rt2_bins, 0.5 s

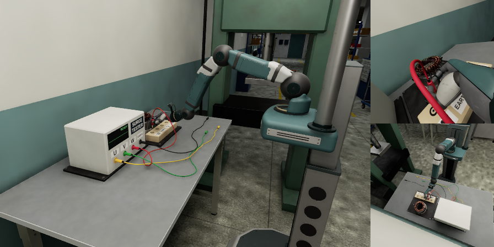R 780 36 100, 67 58 -46, 64 -77 -3, 2, tips 18 34 106, 18 57 108, 7 45 63. Base. Camera -16 1090 572, 45 -83 -34, -87 -49 2

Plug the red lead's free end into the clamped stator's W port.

0 118 147 122 122 118 137 254 128 128 128 128 128 128 128 128 128 128 128 128
